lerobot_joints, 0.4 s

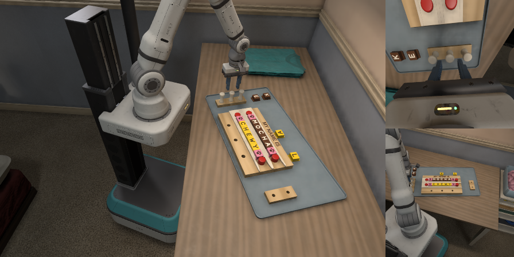R joints -46 22 128 0 30 101, 342 288 104, 0 0 -100, -83 -56 0, 38. Torso joints 479. Base. Camera 512 -708 826, -25 66 -71, 93 36 1
{"j1.pos": -45.5, "j2.pos": 21.7, "j3.pos": 127.9, "j4.pos": 0.5, "j5.pos": 30.5, "j6.pos": 100.8, "grip.pos": 35, "t1.pos": 479.3, "forward.pos": 0.0, "left.pos": 0.0, "turn_left.pos": 0.0}

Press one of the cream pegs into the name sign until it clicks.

{"j1.pos": -45.4, "j2.pos": 22.0, "j3.pos": 128.0, "j4.pos": 0.9, "j5.pos": 29.9, "j6.pos": 100.3, "grip.pos": 35, "t1.pos": 479.3, "forward.pos": 0.2, "left.pos": 0.0, "turn_left.pos": 0.0}
